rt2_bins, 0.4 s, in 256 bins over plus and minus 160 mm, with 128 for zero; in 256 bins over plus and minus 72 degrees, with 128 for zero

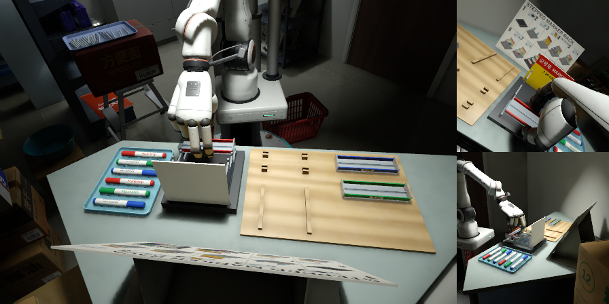R 544 -118 76, -1 0 -100, 98 -18 -1, 41, tips 22 35 176, 34 98 178, 9 98 178, -14 61 80, -31 59 72. Base. Camera 1128 -48 593, -73 -2 -69, 4 100 -7

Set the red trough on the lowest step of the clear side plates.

0 133 130 124 131 126 129 205 130 128 128 128 128 128 128 128 128 128 128 128 128 128 128 128 128 128
